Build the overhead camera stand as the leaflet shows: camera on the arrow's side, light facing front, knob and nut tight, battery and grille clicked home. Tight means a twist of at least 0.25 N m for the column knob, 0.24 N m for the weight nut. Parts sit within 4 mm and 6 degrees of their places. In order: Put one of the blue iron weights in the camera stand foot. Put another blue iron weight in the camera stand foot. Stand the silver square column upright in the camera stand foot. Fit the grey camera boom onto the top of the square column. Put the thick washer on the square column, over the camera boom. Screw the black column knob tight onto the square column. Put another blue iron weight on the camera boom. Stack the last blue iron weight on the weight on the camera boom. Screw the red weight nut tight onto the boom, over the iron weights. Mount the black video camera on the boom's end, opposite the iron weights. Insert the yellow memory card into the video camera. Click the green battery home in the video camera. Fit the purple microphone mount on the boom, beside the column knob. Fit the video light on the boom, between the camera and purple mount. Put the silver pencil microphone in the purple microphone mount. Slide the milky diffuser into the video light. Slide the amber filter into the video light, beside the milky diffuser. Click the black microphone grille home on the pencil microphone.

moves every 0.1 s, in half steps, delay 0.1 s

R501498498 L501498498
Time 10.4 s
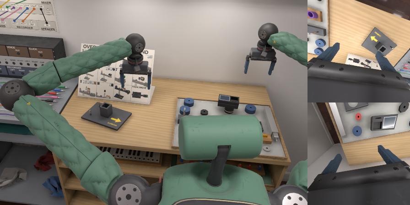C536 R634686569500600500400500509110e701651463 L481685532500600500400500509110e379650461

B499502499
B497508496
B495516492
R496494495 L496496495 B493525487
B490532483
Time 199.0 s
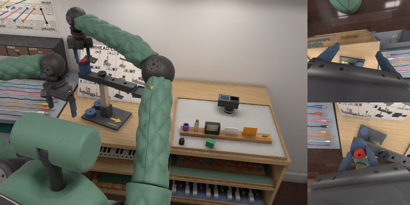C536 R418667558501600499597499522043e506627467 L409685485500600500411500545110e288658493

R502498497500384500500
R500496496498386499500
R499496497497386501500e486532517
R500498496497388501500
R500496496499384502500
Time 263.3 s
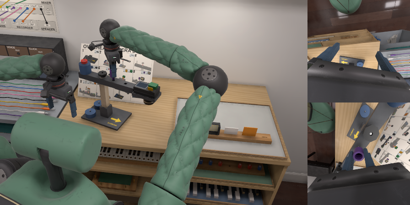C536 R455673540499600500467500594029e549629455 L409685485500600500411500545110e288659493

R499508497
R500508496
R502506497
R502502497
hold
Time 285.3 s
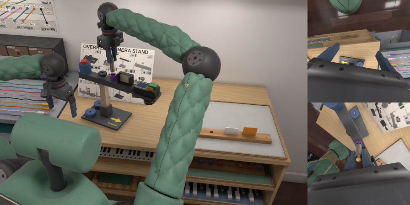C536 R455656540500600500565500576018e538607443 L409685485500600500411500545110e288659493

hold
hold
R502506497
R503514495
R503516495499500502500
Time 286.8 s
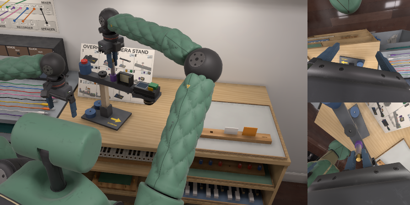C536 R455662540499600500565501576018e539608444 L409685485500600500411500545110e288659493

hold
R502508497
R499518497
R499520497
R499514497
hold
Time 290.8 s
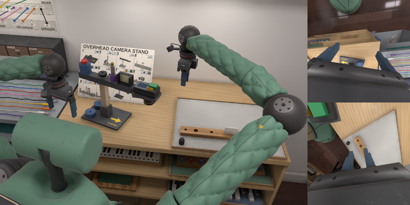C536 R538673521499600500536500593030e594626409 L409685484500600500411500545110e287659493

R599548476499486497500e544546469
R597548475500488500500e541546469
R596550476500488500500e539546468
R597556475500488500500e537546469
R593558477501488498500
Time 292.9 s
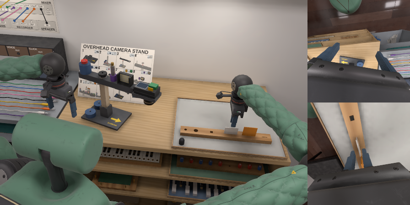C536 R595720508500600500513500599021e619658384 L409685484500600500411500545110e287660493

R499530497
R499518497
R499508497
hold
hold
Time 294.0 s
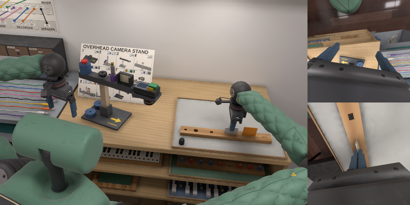C536 R595727508500600500513500599002e620661384 L409685485500600500411500545110e287660493

R499486497
R499476497e494490513
R501468498e493486510
R498454499e492484512
R497442498500502500500e492482509
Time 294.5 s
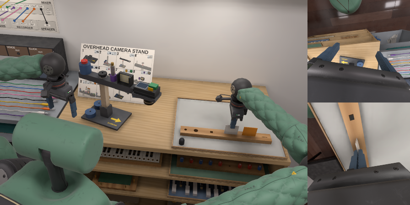C536 R595722508500600500513500599002e619659384 L409685484500600500411500545110e287660493

R488422500500504500500e488474511
R478406500500504500500e485466516
R466396504500506500500e480460523
R453396506500506500500e477458528
R440402509500506500500e472456532
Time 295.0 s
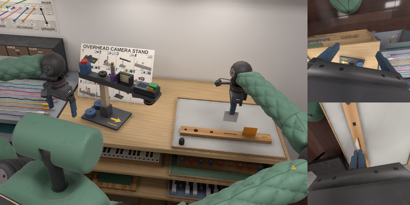C536 R590701509500600500517500599002e616651384 L409685484500600500411500545110e287660493

R430406509500508500500e470454535
R422414509499508502500e468456539
R417420511499508502500e466456542
R414428511500508500500e465460544
R409434512500508500500e462460547
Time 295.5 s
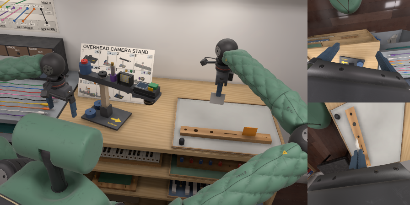C536 R571679512500600500523500597002e609638391 L409685485500600500411500545110e287660493

R407438511502508501500e461462546
R403440514502508501500e457462548
R401446513500508500500e453462551
R399450513499508502500e449462553
R400454514501508503500e450466551
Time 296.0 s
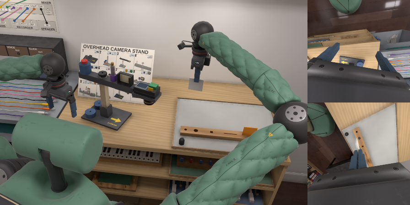C536 R546664516500600500530500595002e598627401 L409685485500600500411500545110e287660493

R395456515502508501500e446466553
R393458514502508501500e441466555
R394464513500508500500e439470554
R393466514500508500500e438472555
R393468514502506501500e435472556
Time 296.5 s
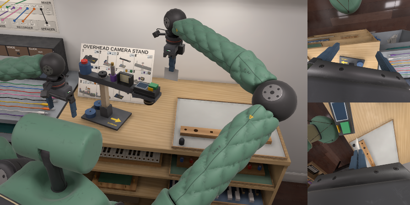C536 R518654521500600500537500593002e585616412 L409685485500600500411500545110e287660493

R390472515502506501500e431474555
R390478515500506500500e428478556
R391482513499508502500e428482556
R390486515501508503500e426484555
R393494514502506501500e428488553
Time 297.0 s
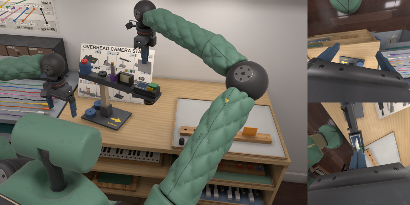C536 R486648526499600500544501590002e563607426 L409685485500600500411500545110e288659493

R399502513e428494553
R415512510500502500500e441500547
R445520505
R475518503
R494510498502500501500
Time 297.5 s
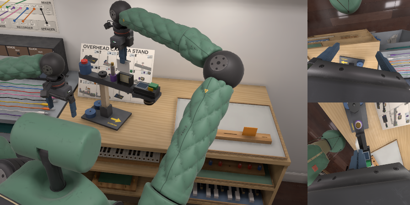C536 R468652529499600500545500589002e552605433 L409685485500600500411500545110e288659493

hold
hold
hold
R501504498
R506512499498500499500
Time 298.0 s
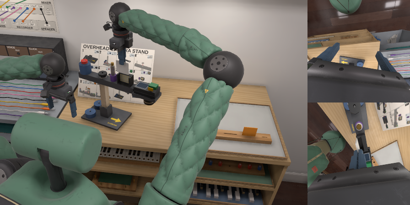C536 R467653529499600501545500589002e552606434 L409685484500600500411500545110e288659493

R506514499
R504512498
R500508496
R500508496
R500506496
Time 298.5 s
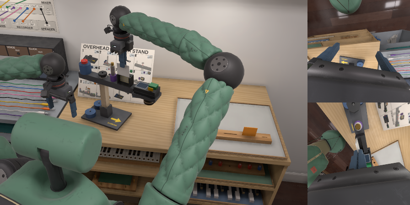C536 R468656529500600500545500589002e553607434 L409685485500600500411500545110e288659493

R502508497
hold
hold
hold
R499510497
R499526497
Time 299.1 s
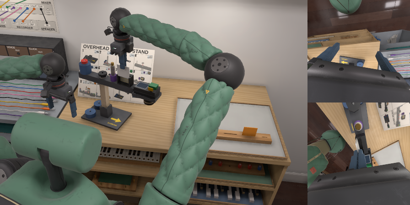C536 R468658529500600500545501589002e553608435 L409685485500600500411500545110e288659493

R499536497
R499536497e499516516
R500528496e499514513
R500516496e499514513
R500506496e496512514
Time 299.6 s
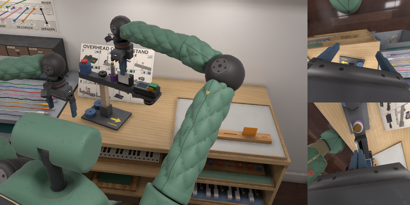C536 R468666529500600499545501589002e554610436 L409685485500600500411500545110e288659493

Re494508513
hold
hold
R499496497500500500519
hold
hold
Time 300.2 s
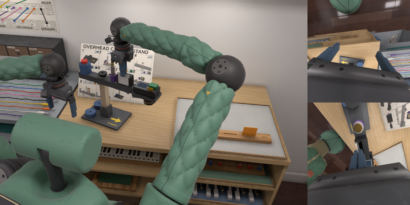C536 R468667529500600499545501589010e554610436 L409685485500600500411500545110e288659493

R502498497
R502494497
R502476497
R508456495500498500500
R529438492500496500500
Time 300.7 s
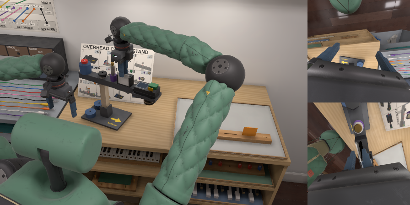C536 R468666529500600499545501589021e554610436 L409685485500600500411500545110e288659493

R558430487500496500500e519494479
R587446483500496500500e539500468
R607468481500494500500e555512466
R615492481500494500500e564524467
R615504481500494500500e566528469
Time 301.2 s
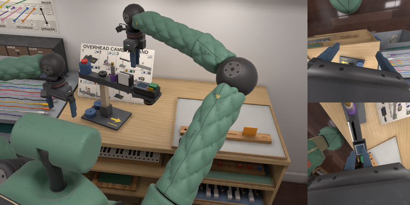C536 R485653527500600499542501591021e563608427 L409685484500600500411500545110e288659493

R614512478500492500500e567532467
R611516479500492500500e564534467
R614522478500492500500e562538466
R614526478500492500500e559540467
R610530481500494500500e554540468
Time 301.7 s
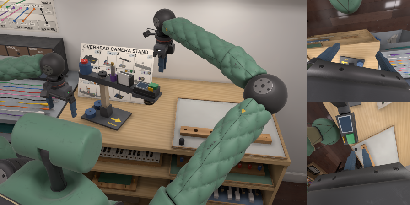C536 R514657522499600500535501594021e582616415 L409685485500600500411500545110e287659493

R611532479501494498500
R608534480501492498500
R607536478500492500500
R608538480498492499500e544542469
R610542481498492499500e539540468
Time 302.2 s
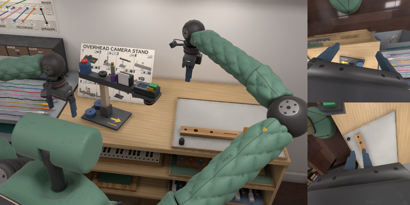C536 R542666518499600500529500596021e597626404 L409685484500600500411500545110e287660493

R606540480501492498500e538540470
R603544481501494498500e538544470
R603546481500494500500e535544472
R603550481500492500500e533548474
R603550481501492498500e531544475
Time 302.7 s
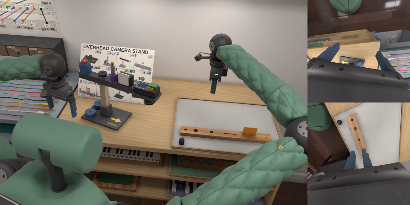C536 R570678513500600499523501597021e607636393 L409685484500600500411500545110e287660493

R601552480501494498500e528544475
R600556481500494500500e526544479
R597558482500494500500e524544482
R595562483500494500500e521544485
R592568483501494498500e519544489
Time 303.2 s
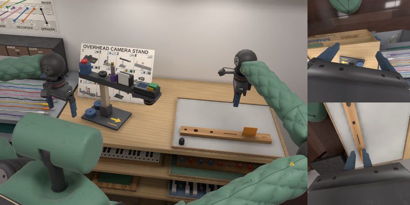C536 R596692509500600500517500599021e615647384 L409685484500600500411500545110e287660493

R582574484501494498500e518544490
R570572488e515540495
R547564490500498500500e511534502
R525546495
R508524495
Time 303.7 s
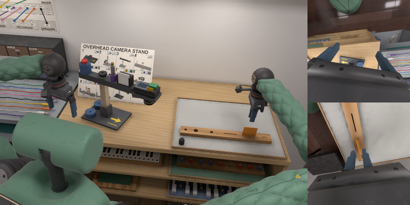C536 R615711506500600500513500599021e620657379 L409685484500600500411500545110e287660493

hold
hold
hold
hold
hold
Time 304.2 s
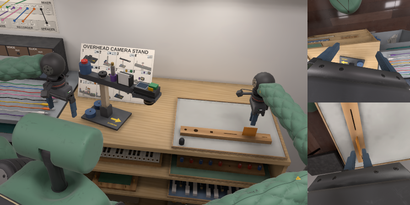C536 R616714506500600500512500599021e620658379 L409685484500600500411500545110e287660493

R498496499
R497496501
hold
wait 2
R500512496
R502526494
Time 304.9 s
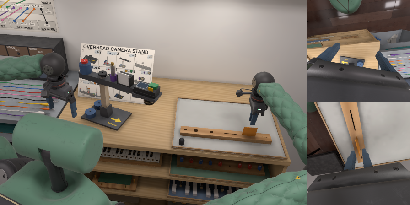C536 R616714506500600500512500599021e620658379 L409685484500600500411500545110e287660493

R502536494
R502536497
R500530496
R499520497
R498508499
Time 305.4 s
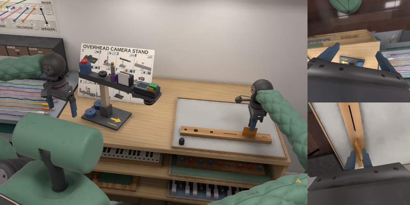C536 R616723505500600500512500599021e621662379 L409685484500600500411500545110e287660493

hold
hold
R499498497500500500479
hold
hold
hold
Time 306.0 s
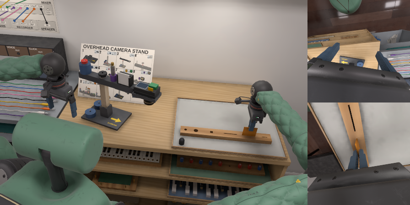C536 R616724506500600500512500599002e621663379 L409685484500600500411500545110e287660493

R499496497
R499490497
R499482497
R499470497e494488513
R498462499e492484512
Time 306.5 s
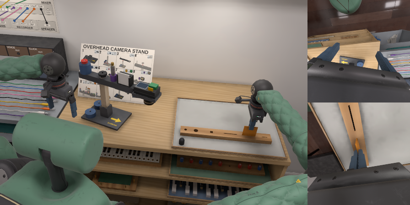C536 R616722506500600500513500599002e621662379 L409685484500600500411500545110e287660493

R493450500e491482513
R486440500500502500500e490480515
R467426503500504500500e487472520
R450414508500504500500e484466525
R433412512500504500500e480462530
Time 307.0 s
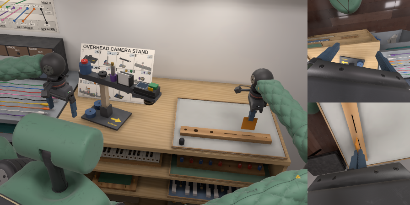C536 R612708506500600500514500599002e620656379 L409685484500600500411500545110e287660493

R423414512500506500500e477460535
R419422512500506500500e476462537
R415424514500506500500e474462536
R413432513499506502500e473464542
R410432514499506502500e470462543
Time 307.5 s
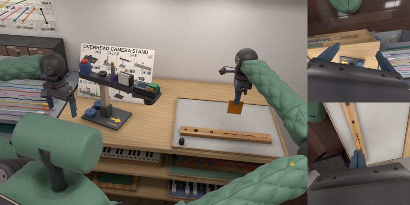C536 R592688510500600500519500598002e614646385 L409685484500600500411500545110e287660493

R412436515500506500500e470464543
R408434514502506501500e466462545
R408438514502508501500e464462545
R408442514499508502500e462464547
R403440514500506500500e457462551
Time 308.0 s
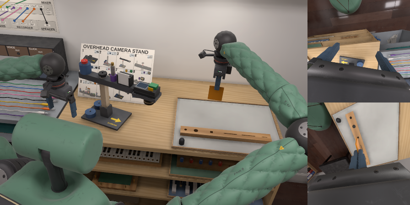C536 R568672514500600500525500597002e606635393 L409685485500600500411500545110e287660493

R408446514500506500500e458464547
R408446514502506501500e455466547
R405446515501508503500e451464550
R400448514501508503500e448466552
R400450514500506500500e445466552
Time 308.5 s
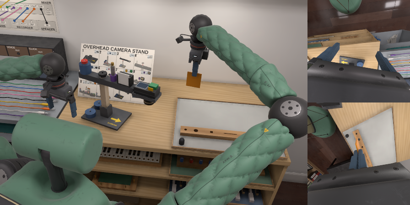C536 R540657519499600500532500595002e593622405 L409685485500600500411500545110e287660493

R400454514500506500500e445468552
R399454516500506500500e440468552
R402456515502506501500e439470551
R400460514502506501500e437472550
R398462515502506501500e432474554
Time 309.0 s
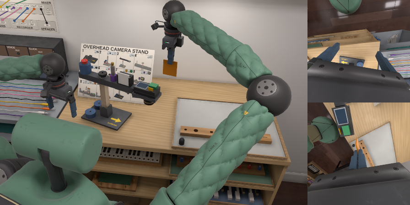C536 R517647524499600500537500593002e581614414 L409685485500600500411500545110e287660493

R395466515500506500500e429476554
R397470517500506500500e428480553
R395476515502506501500e426482552
R393486514502506501500e426486552
R398496515502506501500e428492553
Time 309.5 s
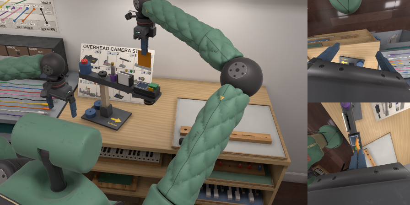C536 R489640529499600501542500591002e563606425 L409685485500600500411500545110e288659493

R408518514e439502551
R420538513e450510548
R452546505499502502500
R478540500
R498522496
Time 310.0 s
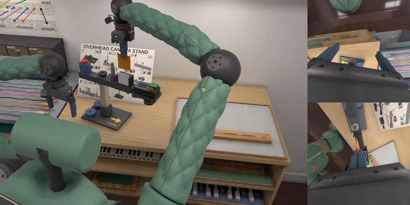C536 R469648532499600500544500590002e550605434 L409685485500600500411500545110e288659493

hold
R500496496
hold
hold
hold
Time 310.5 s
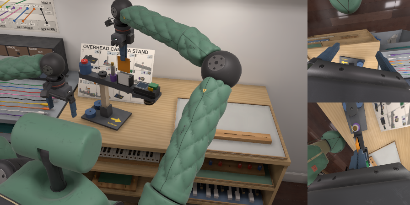C536 R469649532498600500544500590002e551606435 L409685484500600500411500545110e288659493

hold
R503498495
hold
R503496495
hold
hold
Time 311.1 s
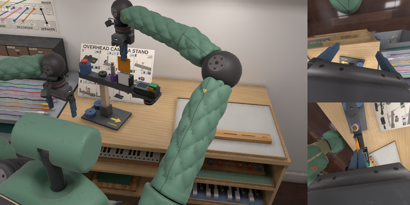C536 R469649532498600500544501590002e551606434 L409685485500600500411500545110e288659493

R502504497501502498500
R503512495499504497500
R503514495
R502512497
R502508497
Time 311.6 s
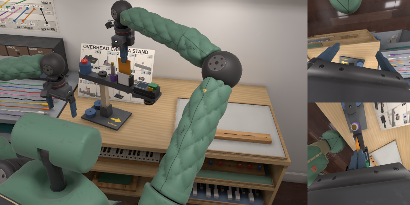C536 R469652532500600500546500589002e551606435 L409685485500600500411500545110e288659493

R502508497
R502508497
R500506496
R500502496
hold
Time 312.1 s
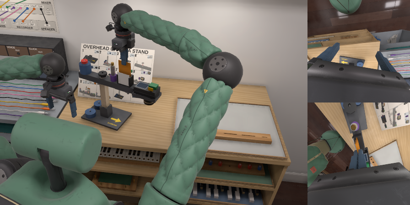C536 R470655532500600500546500589002e552607435 L409685485500600500411500545110e288659493

hold
R502512497
R502526497e499514513
R501536498e500516514
R499534497e501516517
